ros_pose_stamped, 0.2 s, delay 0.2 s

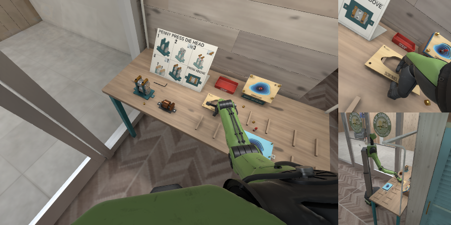R 570 -374 8, 4 7 -100, 79 -61 -1, 21, tips 17 22 106, 17 72 107, 6 43 74, -10 40 66. Base. Head -8 58. Camera 118 -10 782, 53 -7 -85, -14 -99 0
pose: {position: {x: 0.5698, y: -0.3739, z: 0.0079}, orientation: {x: -0.897, y: -0.440, z: -0.035, w: 0.023}}
gripper: {position: 0.0206}
thumb: {thumb_x: 0.0167, thumb_y: 0.0219, thumb_z: 0.1062}
index: {index_x: 0.0167, index_y: 0.0718, index_z: 0.1072}
middle: {middle_x: 0.0064, middle_y: 0.0432, middle_z: 0.0742}
ring: {ring_x: -0.0099, ring_y: 0.0400, ring_z: 0.0660}
base: {forward: 0.0000, left: 0.0000, turn_left: 0.000}
head: {pan: -0.141, tilt: 1.011}

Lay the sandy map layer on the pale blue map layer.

pose: {position: {x: 0.5698, y: -0.3738, z: 0.0065}, orientation: {x: -0.897, y: -0.440, z: -0.035, w: 0.023}}
gripper: {position: 0.0149}
thumb: {thumb_x: 0.0172, thumb_y: 0.0264, thumb_z: 0.1063}
index: {index_x: 0.0167, index_y: 0.0678, index_z: 0.1072}
middle: {middle_x: 0.0064, middle_y: 0.0432, middle_z: 0.0736}
ring: {ring_x: -0.0099, ring_y: 0.0399, ring_z: 0.0654}
base: {forward: -0.0001, left: 0.0000, turn_left: 0.000}
